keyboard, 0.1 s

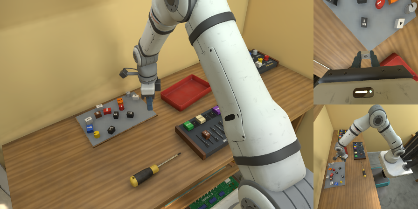R -61 615 701, -1 100 1, 3 -1 100, 25. Base. Camera 1541, -4 66 75, 100 6 0

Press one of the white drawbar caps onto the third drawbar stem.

> d23 s15 q3 x25
